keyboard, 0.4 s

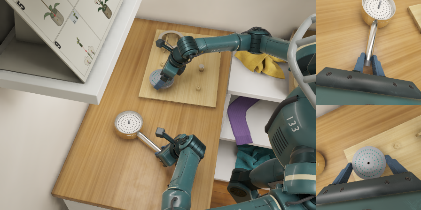R 15 1017 911, -40 90 16, 36 -1 93, 95. L 11 1055 602, -42 81 40, 69 0 73, 22. Base. Camera 1077, 0 80 61, 100 0 0

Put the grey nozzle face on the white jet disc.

R> a21 r23 s39 q7 x11 L> x22
